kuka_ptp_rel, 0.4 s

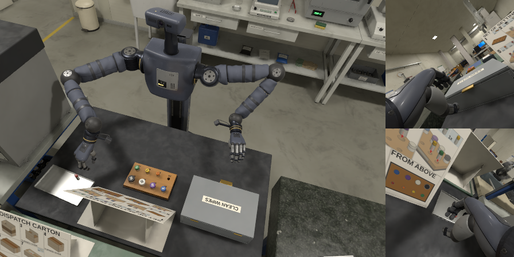R joints 85 48 -95 99 -131 69 -103, 614 -236 904, 0 0 -100, 97 -26 0, 24, tips 15 27 124, 24 66 126, 6 66 125, -10 40 66, -21 40 59. L joints 39 109 -91 138 -54 -60 137, 397 439 957, 70 15 -70, -68 -15 -72, 50, tips 15 -15 124, 21 -79 126, 4 -79 125, -12 -80 122, -27 -82 110. Torso joints 670. Base. Camera 1116 363 2005, -62 -12 -77, -27 96 6

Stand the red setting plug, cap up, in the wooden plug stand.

R: PTP_REL {A1 -0.93, A2 0.60, A3 0.30, A4 -10.49, A5 2.51, A6 -6.69, A7 -8.16}
R: GRIP(24.1)
L: PTP_REL {A1 -0.01, A2 0.05, A3 -0.04, A4 0.04, A5 -0.07, A6 -0.04, A7 0.04}
L: GRIP(49.5)
